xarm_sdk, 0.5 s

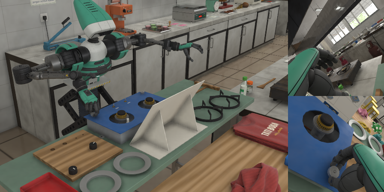R 454 -363 91, 0 0 -100, 100 -3 0, 19, tips 14 30 124, 24 63 125, 6 64 125, -10 43 56, -22 42 51. L 544 514 226, 64 31 -71, -63 -33 -71, 73, tips 15 -3 125, 21 -91 126, 4 -91 125, -12 -91 122, -27 -91 108. Base. Camera 1688 -1382 872, -60 70 -40, 76 65 0
right.set_servo_cartesian([454.5, -363.4, 90.6, -179.9, -0.2, 88.1])
right.set_gripper_position(168)
right.move_thumb(13.9, 29.5, 124.2)
right.move_index(24.2, 63.4, 125.4)
right.move_middle(6.5, 63.6, 124.6)
right.move_ring(-10.0, 43.2, 55.7)
right.move_little(-21.9, 41.8, 51.0)
left.set_servo_cartesian([544.3, 514.2, 226.2, -134.9, -0.6, -63.2])
left.set_gripper_position(649)
left.move_thumb(14.9, -2.9, 124.5)
left.move_index(21.3, -91.3, 125.9)
left.move_middle(4.3, -91.1, 125.5)
left.move_ring(-12.4, -91.4, 121.5)
left.move_little(-27.0, -91.3, 108.4)
base.move(0.0, 0.0, 0.0)

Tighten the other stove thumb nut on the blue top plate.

right.set_servo_cartesian([456.0, -363.9, 91.3, -180.1, 0.0, 61.6])
right.set_gripper_position(36)
right.move_thumb(20.2, 63.9, 109.1)
right.move_index(20.8, 44.4, 118.1)
right.move_middle(5.6, 49.2, 117.9)
right.move_ring(-10.4, 42.8, 55.6)
right.move_little(-21.3, 41.1, 51.2)
left.set_servo_cartesian([544.7, 514.3, 225.8, -135.0, -0.6, -63.2])
left.set_gripper_position(648)
left.move_thumb(14.9, -3.1, 124.5)
left.move_index(21.3, -91.1, 125.9)
left.move_middle(4.4, -91.0, 125.5)
left.move_ring(-12.5, -91.0, 121.6)
left.move_little(-27.3, -93.2, 107.5)
